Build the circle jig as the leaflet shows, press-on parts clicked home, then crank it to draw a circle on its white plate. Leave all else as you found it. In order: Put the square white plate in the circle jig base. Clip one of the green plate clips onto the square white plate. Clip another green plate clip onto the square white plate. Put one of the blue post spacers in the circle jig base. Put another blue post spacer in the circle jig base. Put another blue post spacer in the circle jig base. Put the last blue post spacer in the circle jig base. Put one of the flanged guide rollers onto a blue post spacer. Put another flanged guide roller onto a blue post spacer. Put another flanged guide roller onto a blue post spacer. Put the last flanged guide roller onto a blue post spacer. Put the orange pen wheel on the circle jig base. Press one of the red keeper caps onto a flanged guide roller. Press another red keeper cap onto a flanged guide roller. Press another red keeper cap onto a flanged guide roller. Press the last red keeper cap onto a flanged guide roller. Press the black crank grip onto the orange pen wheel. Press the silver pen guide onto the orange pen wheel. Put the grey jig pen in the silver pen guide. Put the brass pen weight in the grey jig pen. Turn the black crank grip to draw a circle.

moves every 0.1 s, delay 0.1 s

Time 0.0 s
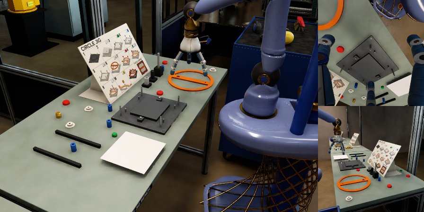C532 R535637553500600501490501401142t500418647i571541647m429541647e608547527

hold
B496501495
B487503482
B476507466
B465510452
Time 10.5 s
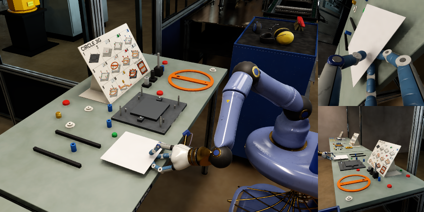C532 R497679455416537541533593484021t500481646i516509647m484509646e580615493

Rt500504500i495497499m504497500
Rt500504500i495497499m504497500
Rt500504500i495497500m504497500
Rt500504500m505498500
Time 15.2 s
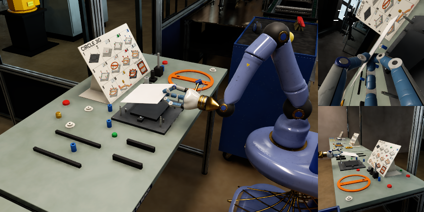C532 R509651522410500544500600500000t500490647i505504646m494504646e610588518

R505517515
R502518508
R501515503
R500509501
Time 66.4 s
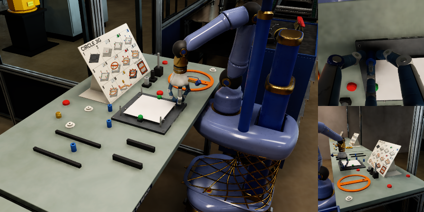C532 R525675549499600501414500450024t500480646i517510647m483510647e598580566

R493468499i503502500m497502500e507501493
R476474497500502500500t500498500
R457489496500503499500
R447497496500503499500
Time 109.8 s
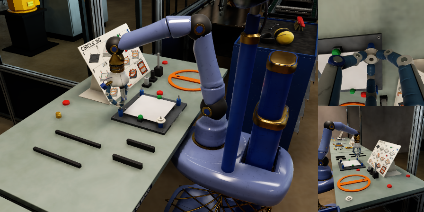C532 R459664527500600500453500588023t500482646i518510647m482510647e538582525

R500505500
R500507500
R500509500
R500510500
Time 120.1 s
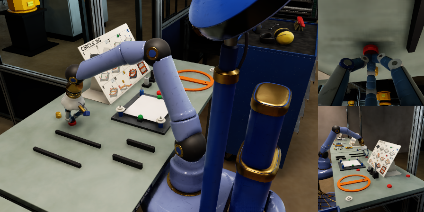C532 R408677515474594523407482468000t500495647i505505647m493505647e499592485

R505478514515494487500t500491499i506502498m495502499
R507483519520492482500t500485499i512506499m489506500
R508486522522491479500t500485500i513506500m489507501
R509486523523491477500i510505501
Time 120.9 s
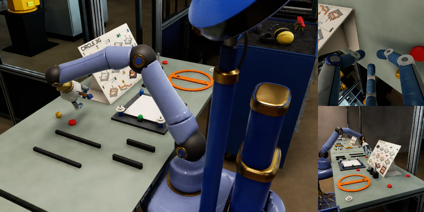C532 R416663533512573567426552456028t500478647i519511647m481511647e486596480

R509488523520495473500e478516501
R509488523519496472500
R509488523518498473500
R509489521517499475500
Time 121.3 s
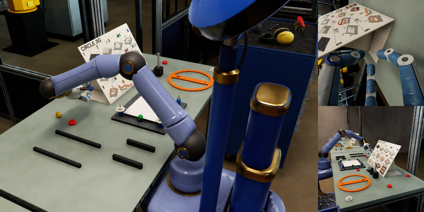C532 R421656544530543585458586471028t500478647i519511647m481511647e478602480

R507491518514500477500
R506493515511500481500
R503496509507500489500
hold
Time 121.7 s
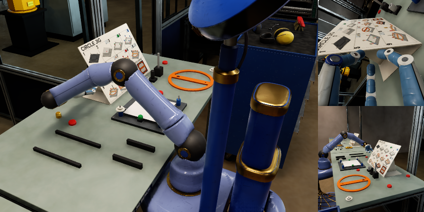C532 R425651552539514591490599489028t500478647i519511647m481511647e472608480

R500500500
hold
hold
hold
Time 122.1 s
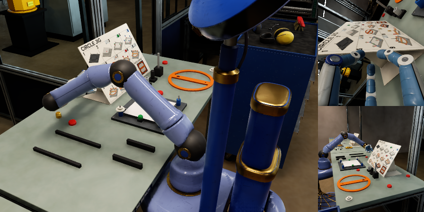C532 R425651553540510591493599492028t500478647i519511647m481511647e471609480

R503501506
R507502513
R508502517
R508501517
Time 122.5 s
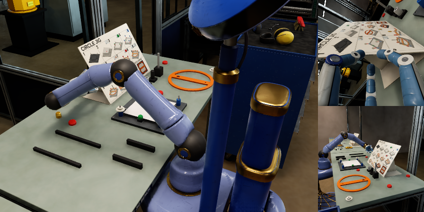C532 R427652556540510591493599492028t500478647i519511647m481511647e472608481

R507501516
R506501514
R504501508
hold
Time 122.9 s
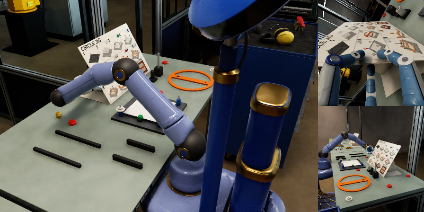C532 R430652563540510591493599492028t500478647i519511647m481511647e473608484

R500499500
Rt500503500i497499500m503498500
Rt500505500i495498500m505497500
Rt500505500
Rt500505500i495497500m505497500
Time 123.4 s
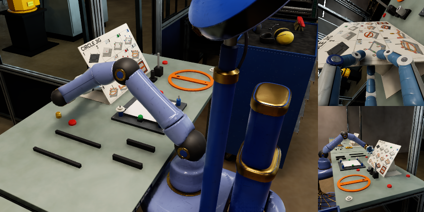C532 R430652563540510591493599492024t500480647i517510647m483510647e473608484

Rt500505500i495497500m505497500
Rt500505500i495497500m505497500
Rt500505500i495497500m505497500
Rt500505500i494497500m506497500
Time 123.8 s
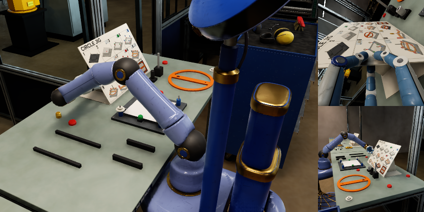C532 R430652563540510591493599492012t500486647i513507647m488507647e473608484

Rt500503500i494497499m506497499
Rt500500499i494497499m501499499
Rt500503498i495498497m505497497
Rt500507496i492497495m509495494
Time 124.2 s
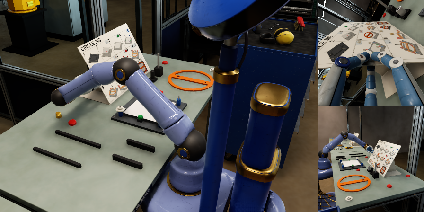C532 R430652563540510591493599492005t500488647i509504648m491505648e473608484

Rt500510496i489496493m514492492
Rt500508497i491497495
Rt500505498i493499497m511493494
Rm510494494
hold
Rm511493494
hold
R500500499
R498500495
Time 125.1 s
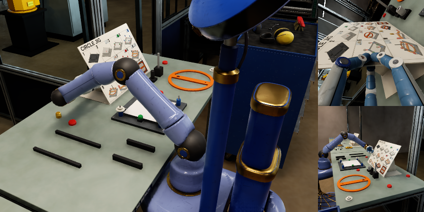C532 R430652563540510591493599492002t500491646i507503646m491505648e473608484

R495500490
R493500487
R493500485i493500497m512493493e497502498
R492500483
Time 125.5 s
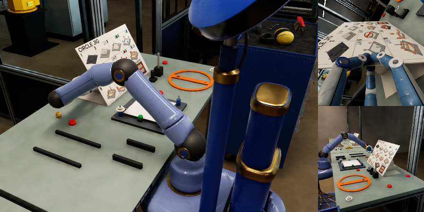C532 R427652559540510591493599492002t500491646i507503646m491505648e472608482

R491500481
R490500479
R490500480
R490500480
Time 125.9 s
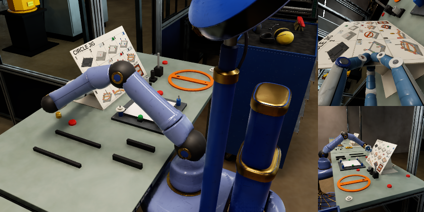C532 R423652550539510591493599492002t500491646i507503646m491505648e470609480

R490500480i493501498m512492493
R491500479
R491500479
R490500480t499504498e492503485
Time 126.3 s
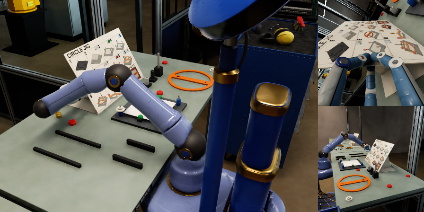C532 R419652541540510591493599492002t500491646i507503647m491505648e467611476

R490500481t499504498e492503481
R491500481t499504498i494502497m511492493e493503482
R492500484e494503487
R493500487e495503490
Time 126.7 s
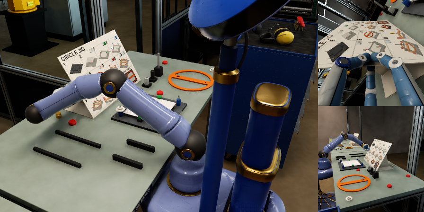C532 R415652533540510591493599492002t500491646i507503646m491504648e464612469

R495500489t499504498m512492492e497502491
R497500493
hold
hold
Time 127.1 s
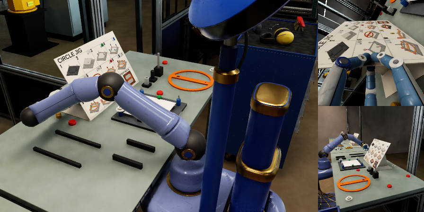C532 R413652529540510591493599492002t500491646i507503646m491504647e462613465

Ri495501499m509494495
Rt500501500i498500500m503498499
Rt500499500i501500500m499500500
Rt500498500i501501500m499501500
Ri502502499m499501499
Rt500497500i502502500m498501499
Rt500494500i506504500m494503499
Rt500487500i510507500m491506499
Rt500490500i509506500
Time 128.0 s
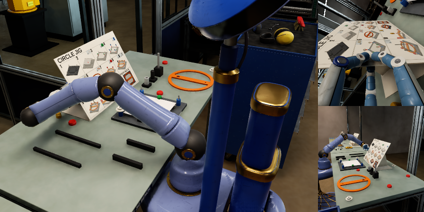C532 R413652529540510591493599492009t500487646i510504646m488506647e462613465

Rt500495500m495503500
Rm498501500
hold
R500500499
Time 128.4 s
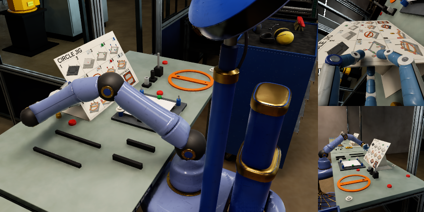C532 R413652529540510591493599492028t500478646i519510646m481511647e462613465

R497499492e498501492
R494498485500499500500e497501485
R493498484500497500500
R495498487500496500500
